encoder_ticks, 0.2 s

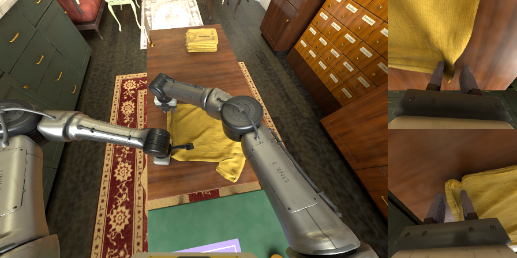R joints 86 -12 -106 46 93 -74 -119, 606 127 25, 8 0 -100, -3 -100 0, 35. L joints 91 35 -112 129 76 -73 5, 359 114 23, 0 1 -100, -100 4 0, 35. Torso joints 234. Base. Head 0 64. Camera 222 0 577, 44 0 -90, 0 -100 0
3023,1910,841,2576,3109,1210,696,35,3079,2442,771,3521,2913,1212,2102,35,234,0,0,2048,2048,2777

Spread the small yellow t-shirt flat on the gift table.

3034,1907,849,2575,3112,1199,696,35,3092,2444,782,3532,2931,1204,2105,35,234,0,0,2048,2048,2777
